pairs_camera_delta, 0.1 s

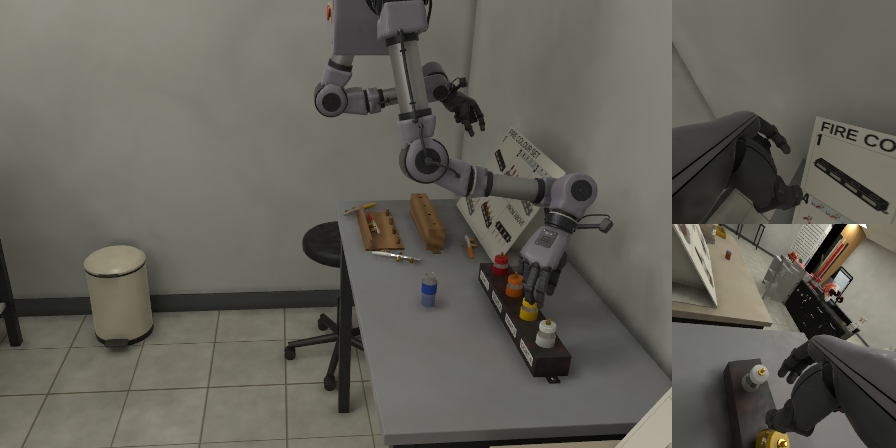R 428 146 1354, -2 91 42, -68 30 -67, 45, tips 15 17 125, 23 77 125, 5 77 125, -11 40 66, -27 38 59. L 430 -291 2023, 37 92 12, -58 33 -74, 28, tips 15 -17 125, 23 -76 126, 5 -43 74, -11 -40 66, -27 -38 59. Base. Camera 826, 1 -91 -42

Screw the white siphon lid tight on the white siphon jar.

R: position x=+3 y=+21 z=-33 rotation rx=+0.0 ry=-1.8 rz=-0.8 grip=-1 thumb thumb_x=+0 thumb_y=+0 thumb_z=+0 index index_x=+0 index_y=+1 index_z=+0 middle middle_x=+0 middle_y=+0 middle_z=+0 ring ring_x=+0 ring_y=+0 ring_z=+0 little little_x=+0 little_y=+0 little_z=+0 | L: position x=+0 y=+0 z=+0 rotation rx=+0.1 ry=+0.0 rz=+0.0 grip=-1 thumb thumb_x=+0 thumb_y=+0 thumb_z=+0 index index_x=+0 index_y=+0 index_z=+0 middle middle_x=+0 middle_y=+0 middle_z=-1 ring ring_x=+0 ring_y=+0 ring_z=+0 little little_x=+0 little_y=+0 little_z=+0 | base forward=+0 left=+0 turn_left=+0.0
